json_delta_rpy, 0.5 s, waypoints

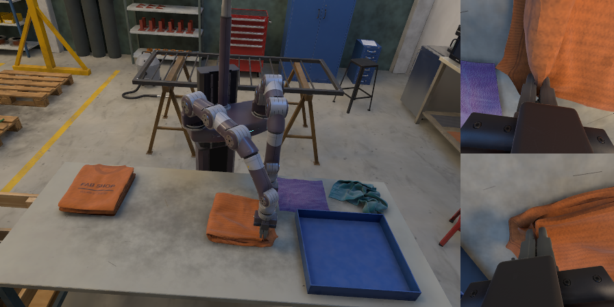R 571 -32 871, 1 0 -100, -49 -87 -1, 6. L 391 73 866, 0 0 -100, -49 -87 0, 9. Base. Camera 1335 -546 1952, -74 32 -58, 37 93 5

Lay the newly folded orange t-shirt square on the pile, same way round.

{"right": {"position": {"x": -1.7, "y": -3.0, "z": 13.4}, "rotation": {"roll": -0.2, "pitch": 0.6, "yaw": 0.1}}, "left": {"position": {"x": -1.3, "y": -1.8, "z": 12.4}, "rotation": {"roll": 0.1, "pitch": 0.2, "yaw": 0.8}, "grip": 0.06}, "base": {"forward": 0.0, "left": -0.1, "turn_left": 0.0}}
